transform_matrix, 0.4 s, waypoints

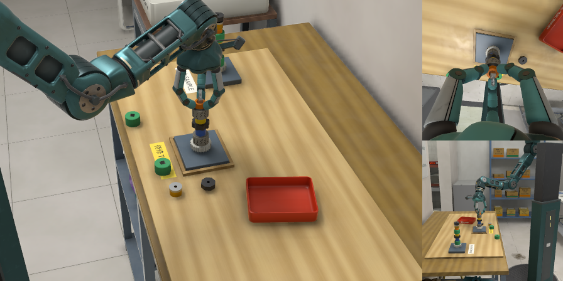R 87 518 160, 0 0 -100, 60 -80 0, 19, tips 0 -17 153, 15 9 153, -16 9 152. Base. Camera 878 -333 962, -52 59 -62, 75 67 0
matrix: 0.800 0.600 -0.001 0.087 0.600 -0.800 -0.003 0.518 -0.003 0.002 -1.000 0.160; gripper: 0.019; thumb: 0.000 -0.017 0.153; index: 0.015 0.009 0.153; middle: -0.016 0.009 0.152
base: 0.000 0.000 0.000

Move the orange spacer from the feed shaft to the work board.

matrix: 0.794 0.608 0.000 0.087 0.608 -0.794 -0.001 0.518 -0.001 0.001 -1.000 0.200; gripper: 0.004; thumb: 0.000 -0.012 0.150; index: 0.008 0.004 0.149; middle: -0.010 0.006 0.149
base: 0.000 0.000 -0.001
